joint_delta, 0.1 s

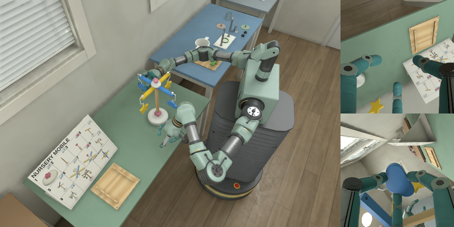R joints 73 25 -83 63 -11 36 -53, 692 25 235, 36 93 -1, -82 31 -49, 38, tips 0 -26 146, 25 13 146, -22 13 146. L joints 92 73 -68 128 -147 131 89, 431 398 280, 38 18 -91, 2 98 20, 63, tips 0 40 147, 34 -20 147, -34 -19 147. Torso joints 279. Base. Camera 229 988 1298, 17 -59 -79, -96 -28 0

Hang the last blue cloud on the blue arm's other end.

R500500500500500500500501t500498500i501501500m498501500 Lt500500500i500500500m500500500 B500500500
